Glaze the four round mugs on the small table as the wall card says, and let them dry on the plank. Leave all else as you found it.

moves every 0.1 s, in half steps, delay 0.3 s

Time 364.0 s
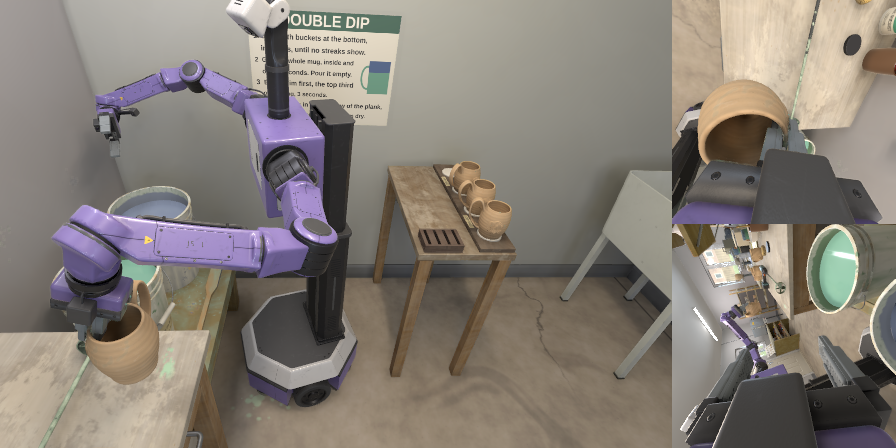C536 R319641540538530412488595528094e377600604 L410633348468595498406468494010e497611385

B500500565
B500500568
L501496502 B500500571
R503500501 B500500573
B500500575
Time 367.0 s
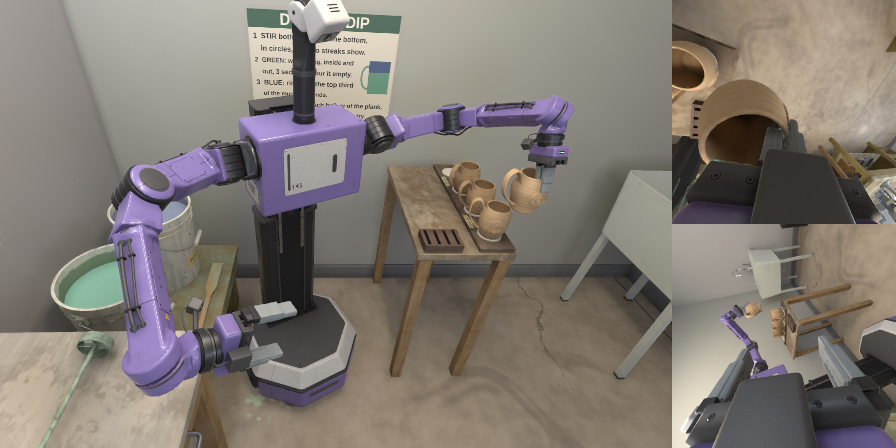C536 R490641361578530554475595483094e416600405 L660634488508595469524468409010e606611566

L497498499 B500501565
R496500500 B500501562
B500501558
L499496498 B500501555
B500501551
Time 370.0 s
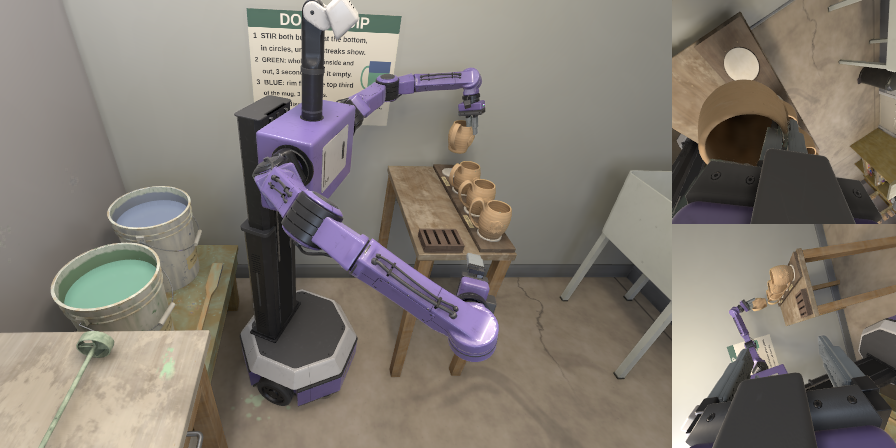C536 R582641399531530590491595471094e496600390 L656652626524595480576469443010e559608629

L507592518
L502568510
L500550504
L498532500
L498522498500500500510
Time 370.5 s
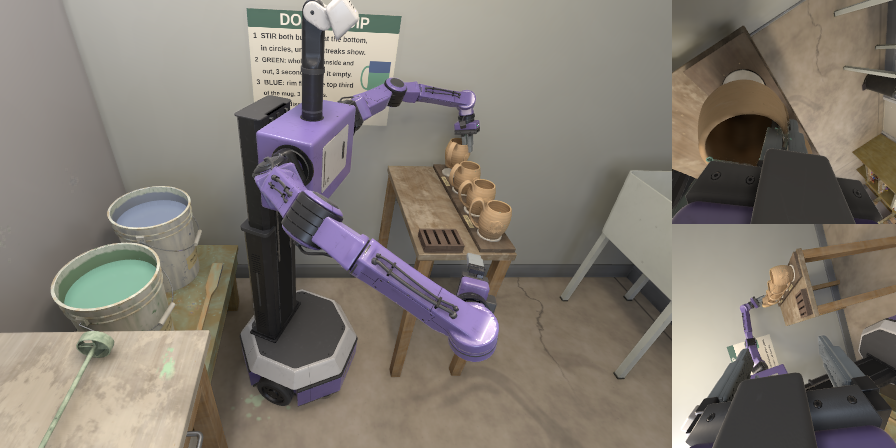C536 R582641399531530590491595471094e496600390 L660678634525595481576469443010e566612624

L498510500500500500504
L498504500
hold
hold
hold
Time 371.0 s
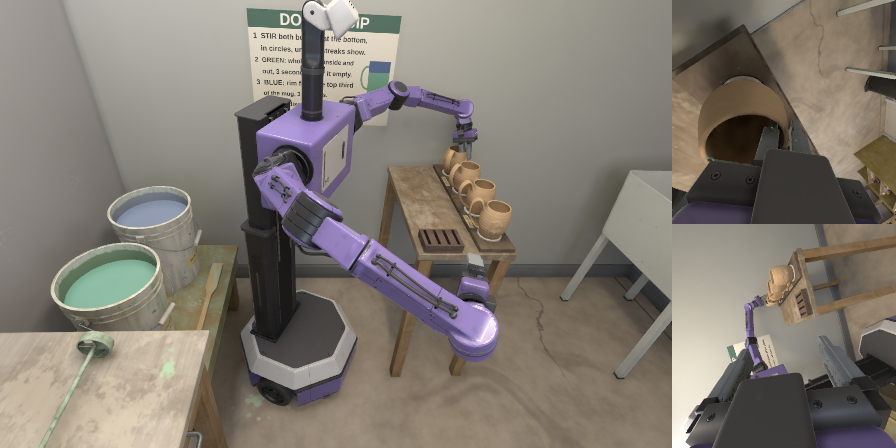C536 R582641399531530590491595471094e496600390 L660684634525595481576469443014e567613623

hold
hold
L498490502
L494480504
L490462506
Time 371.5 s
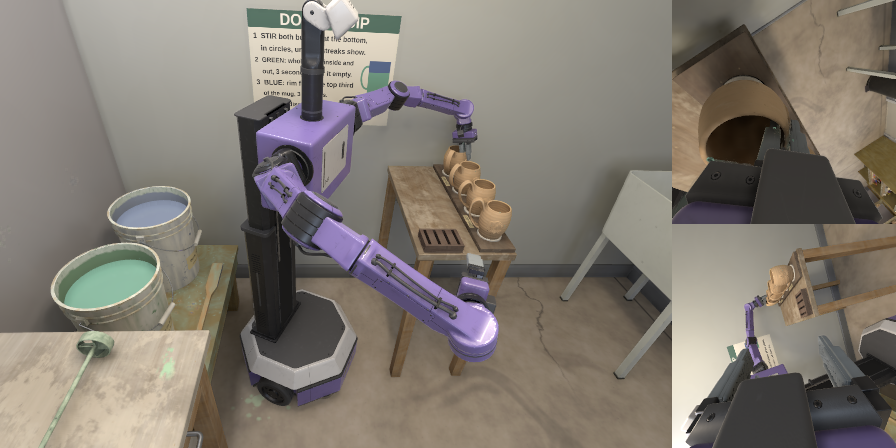C536 R582641399531530590491595471094e496600390 L660684634525595481576469443014e567613623

L486444509500500500529
L482420511
L480404511500502500500
L474396505
L466396493500504500540
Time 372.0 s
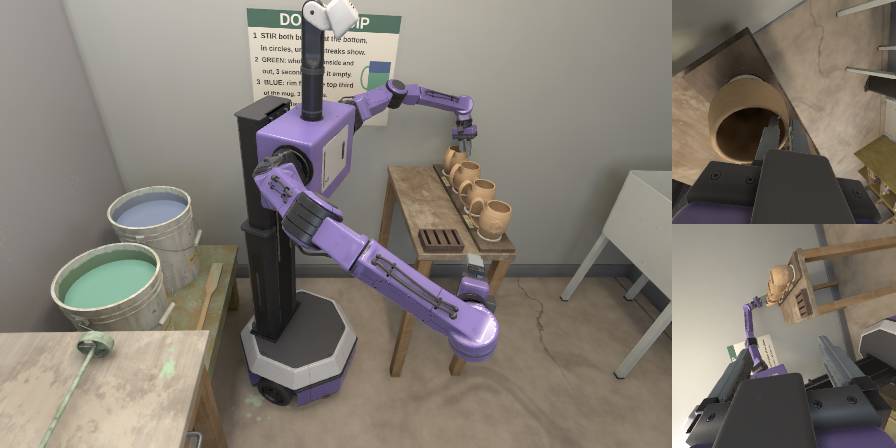C536 R582641399531530590491595471094e496600390 L658677636525595481576469443043e563611626

L449408476500502500540
L434420461500502500520
L422430447
L416434443e449570526
L418440443e455556518
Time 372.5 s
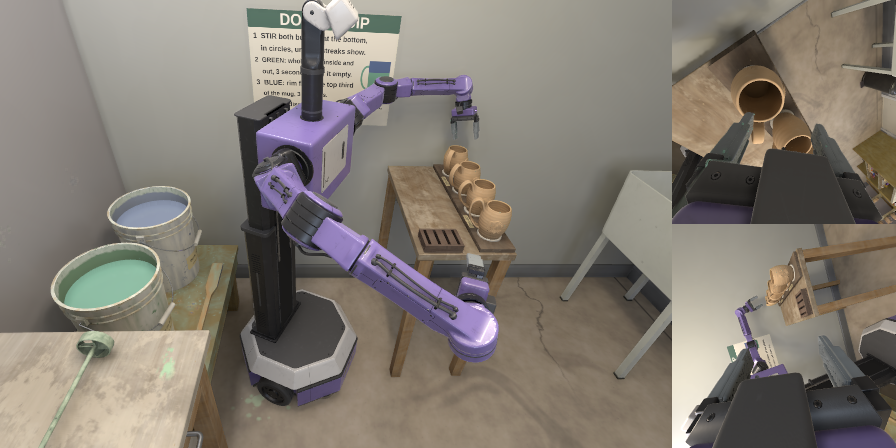C536 R582641399531530590491595471094e496600390 L652658635525595481575469442083e556611632

L424446451
L442460462
L461474474
L479486485
L490494492
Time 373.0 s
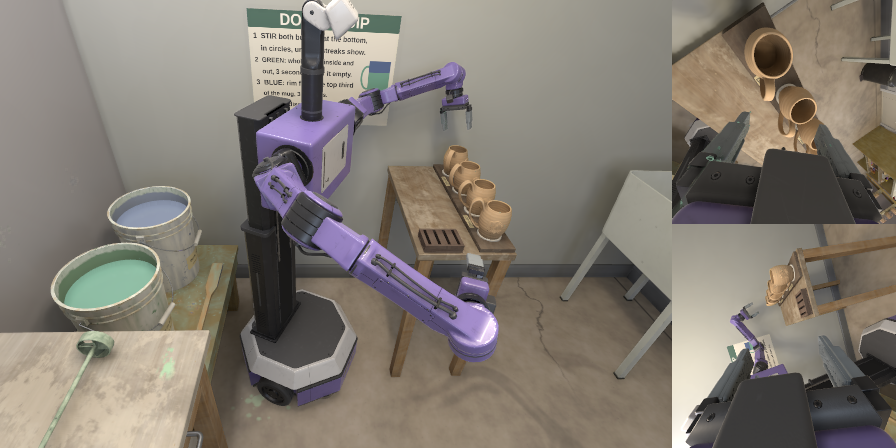C536 R582641399531530590491595471094e496600390 L636645624526595481575468442094e544625637

hold
hold
L498500498
hold
hold
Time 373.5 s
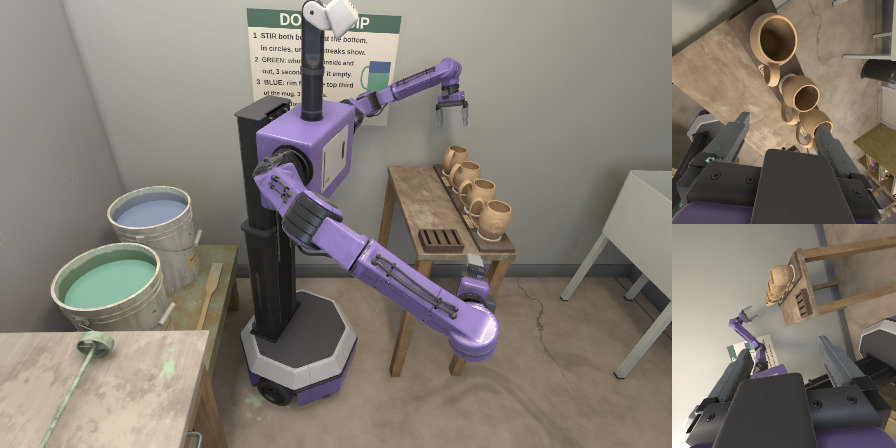C536 R582641399531530590491595471094e496600390 L631641621525595481575469442094e543627638

hold
hold
hold
hold
hold
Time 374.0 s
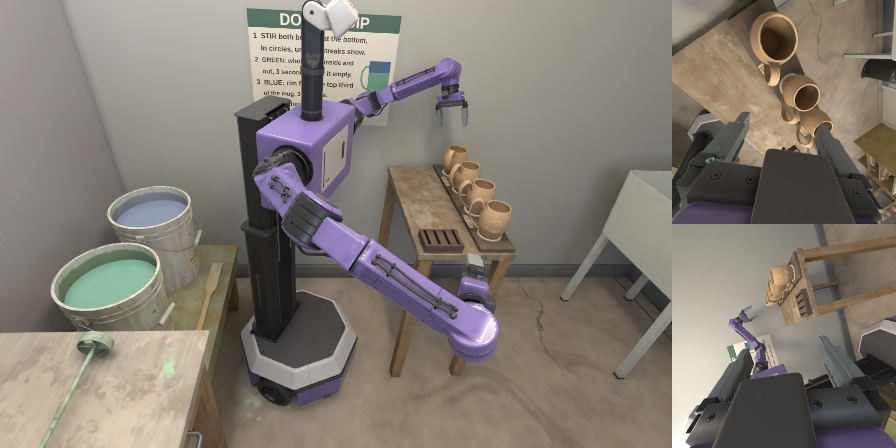C536 R582641399531530590491595471094e496600390 L630641620525595481575469442094e542627638

hold
hold
hold
hold
hold
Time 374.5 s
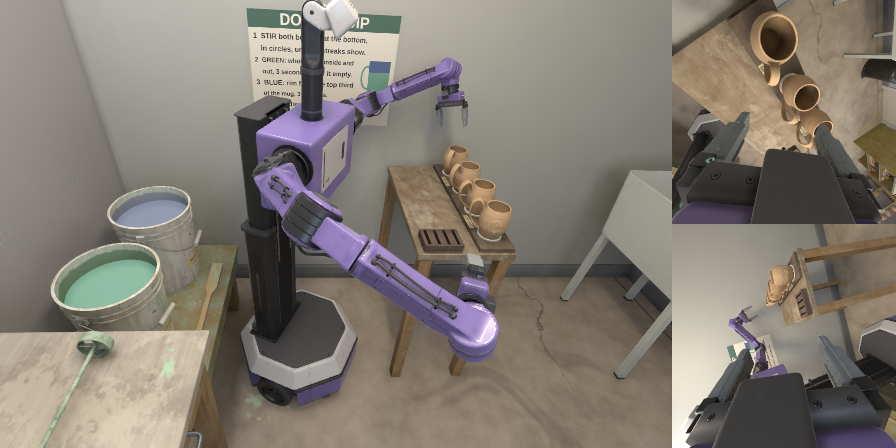C536 R582641399531530590491595471094e496600390 L630641620525595481575469442094e542627638

hold
hold
hold
hold
hold
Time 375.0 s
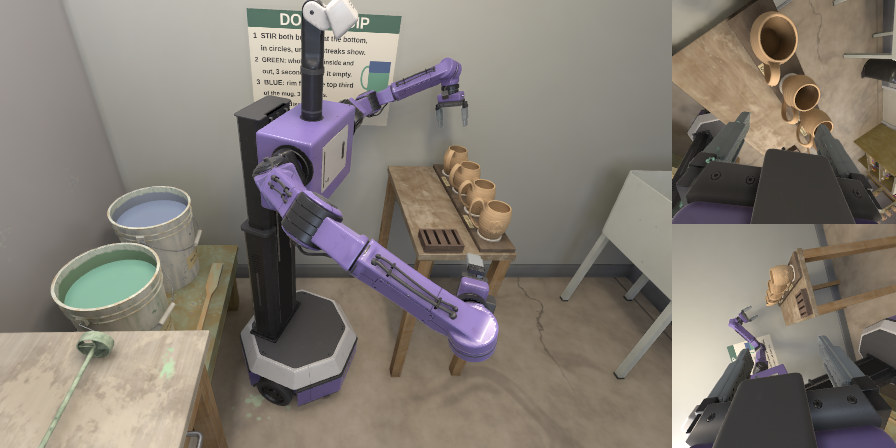C536 R582641399531530590491595471094e496600390 L630641620525595481575469442094e543627638

hold
hold
hold
hold
hold
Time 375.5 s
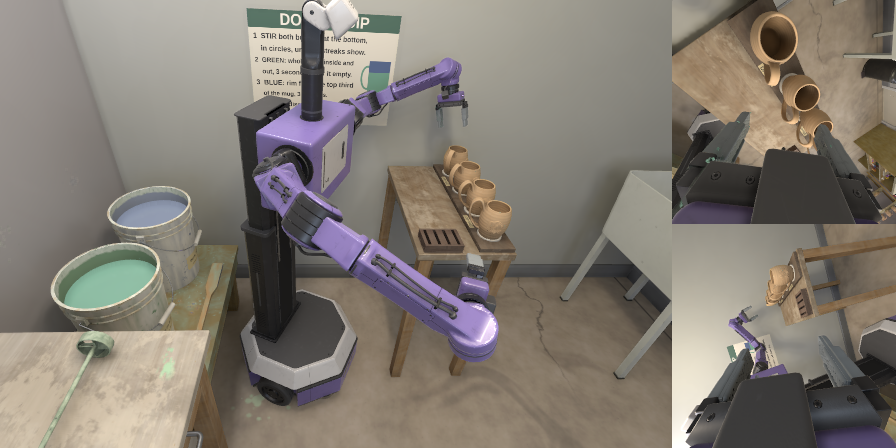C536 R582641399531530590491595471094e496600390 L630641620525595481575469442094e543627638

hold
hold
hold
hold
hold
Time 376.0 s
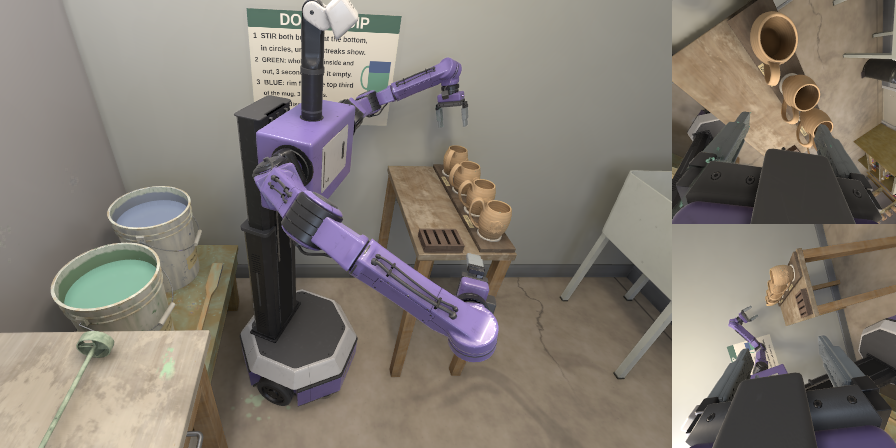C536 R582641399531530590491595471094e496600390 L630641620525595481575469442094e543627638

hold
hold
hold
hold
hold
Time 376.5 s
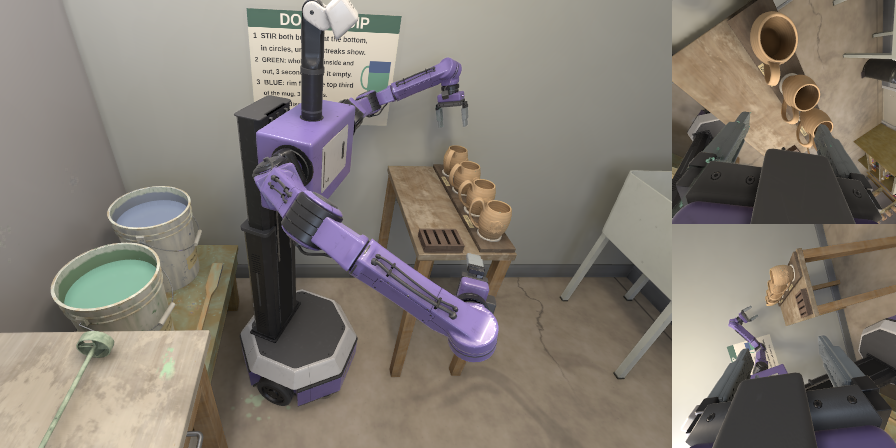C536 R582641399531530590491595471094e496600390 L630641620525595481575469442094e543627638

hold
hold
hold
hold
hold
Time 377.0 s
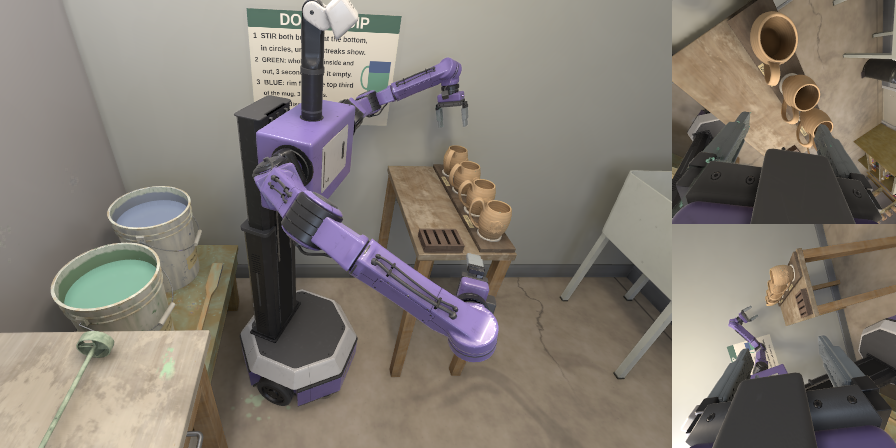C536 R582641399531530590491595471094e496600390 L630641620525595481575469442094e543627638

hold
hold
hold
hold
hold
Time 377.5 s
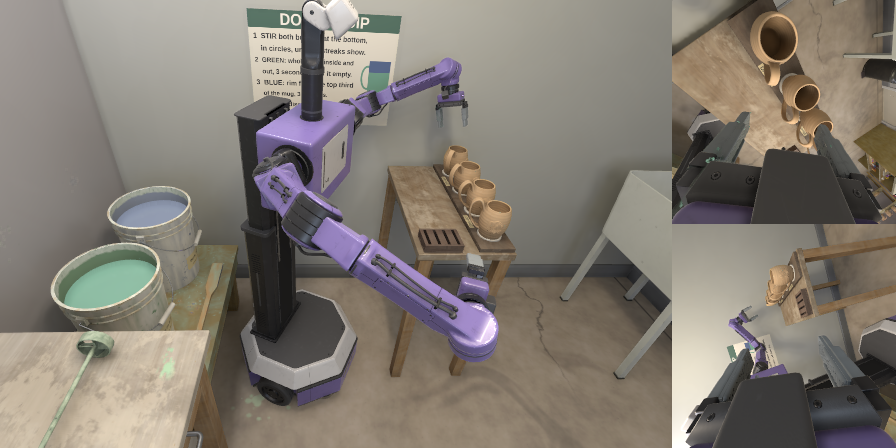C536 R582641399531530590491595471094e496600390 L630641620525595481575469442094e543627638

hold
hold
hold
hold
hold
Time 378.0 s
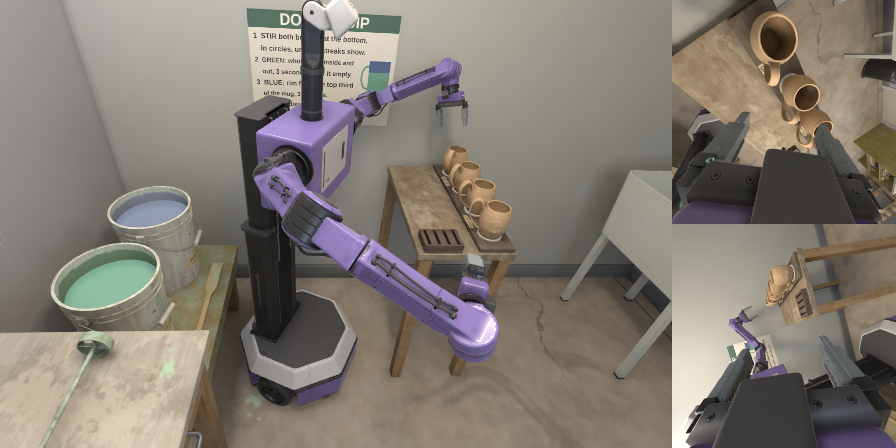C536 R582641399531530590491595471094e496600390 L630641620525595481575469442094e543627638

hold
hold
hold
hold
hold
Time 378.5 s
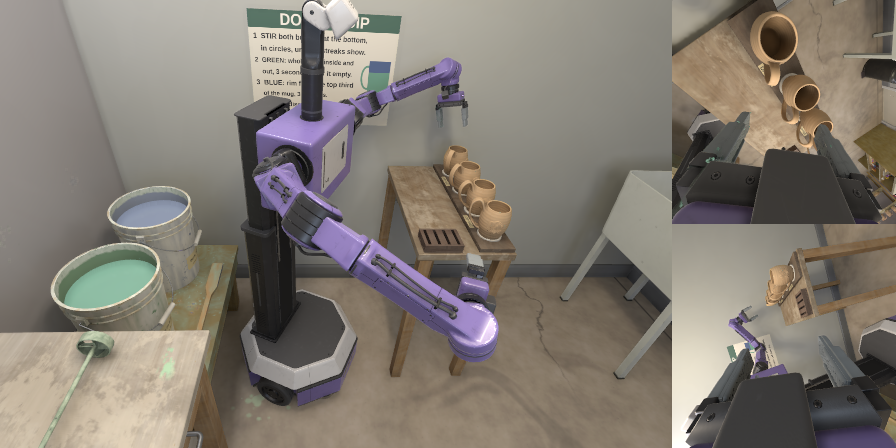C536 R582641399531530590491595471094e496600390 L630641620525595481575469442094e543627638

hold
hold
hold
hold
hold
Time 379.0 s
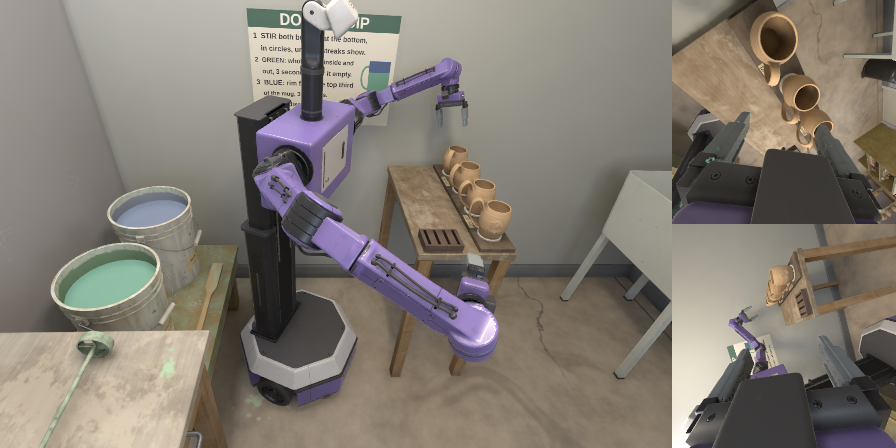C536 R582641399531530590491595471094e496600390 L630641620525595481575469442094e543627638

hold
hold
hold
hold
hold
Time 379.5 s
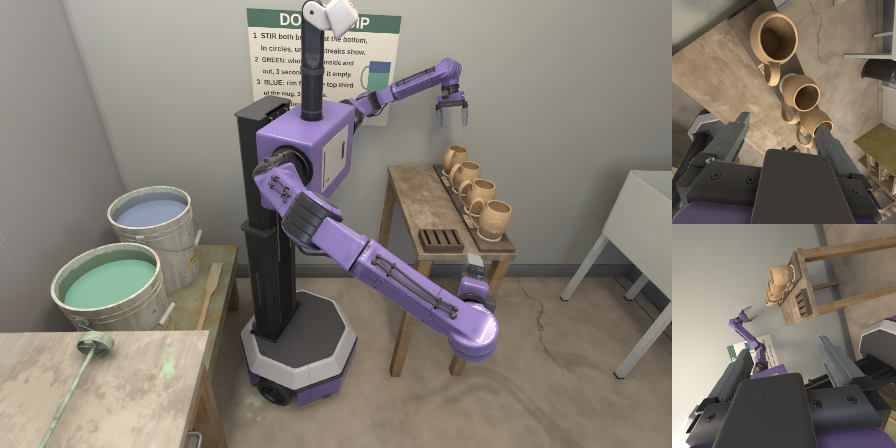C536 R582641399531530590491595471094e496600390 L630641620525595481575469442094e543627638

hold
hold
hold
hold
hold
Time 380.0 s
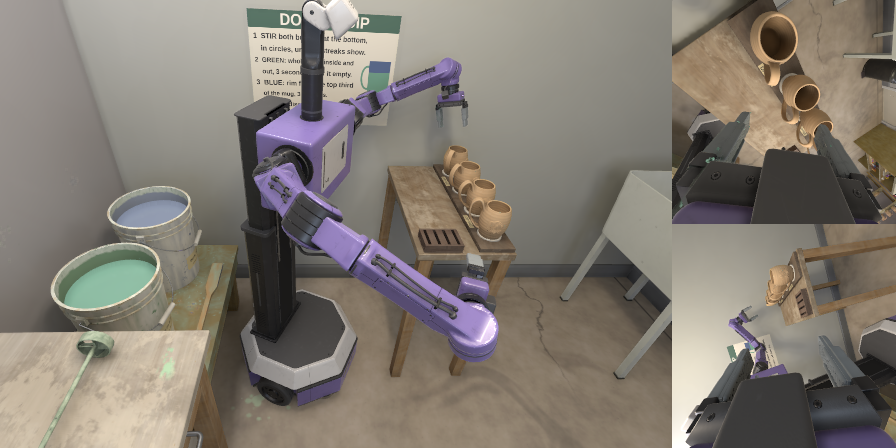C536 R582641399531530590491595471094e496600390 L630641620525595481575469442094e543627638

hold
hold
hold
hold
hold
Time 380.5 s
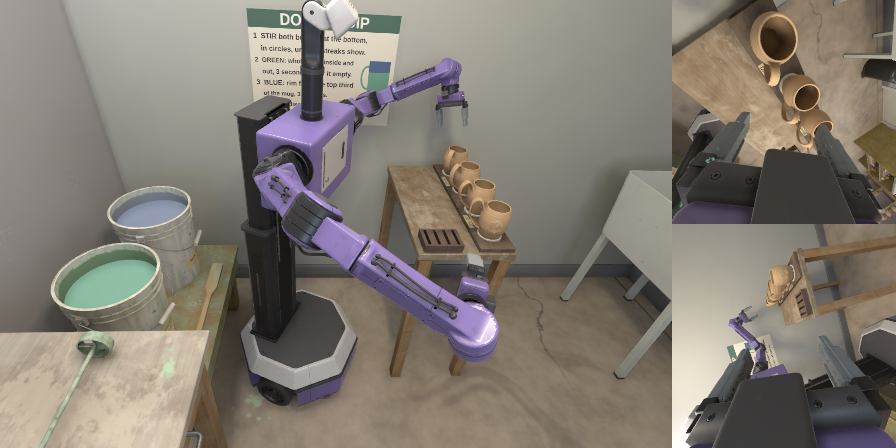C536 R582641399531530590491595471094e496600390 L630641620525595481575469442094e543627638

hold
hold
hold
hold
hold
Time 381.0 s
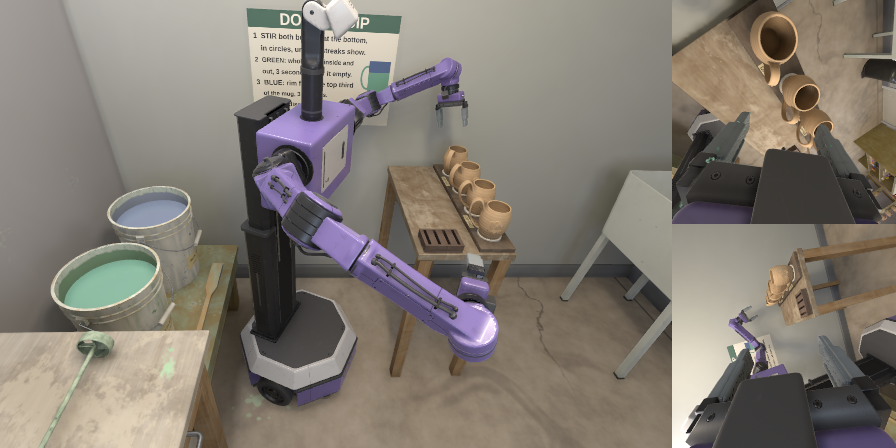C536 R582641399531530590491595471094e496600390 L630641620525595481575469442094e543627638

hold
hold
hold
hold
hold
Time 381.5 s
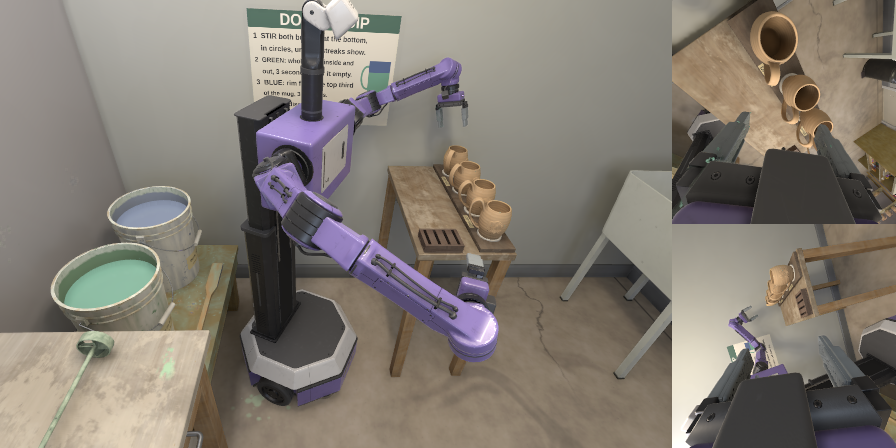C536 R582641399531530590491595471094e496600390 L630641620525595481575469442094e543627638

hold
hold
hold
hold
hold
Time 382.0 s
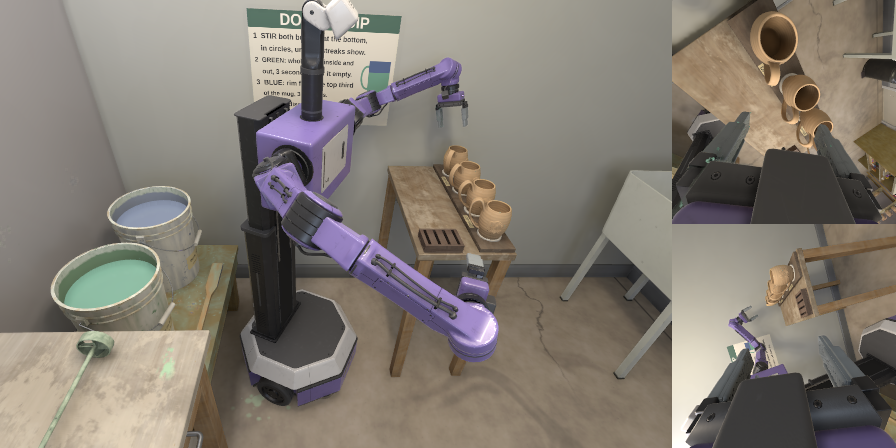C536 R582641399531530590491595471094e496600390 L630641620525595481575469442094e543627638

hold
hold
hold
hold
hold
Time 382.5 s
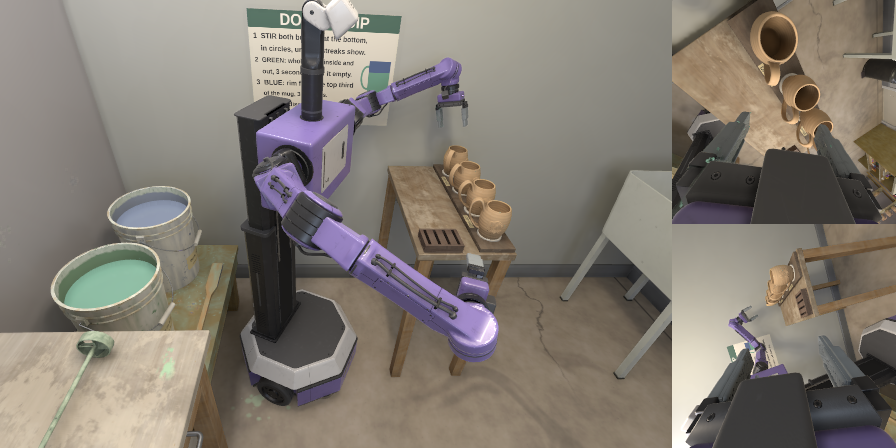C536 R582641399531530590491595471094e496600390 L630641620525595481575469442094e543627638

hold
hold
hold
hold
hold
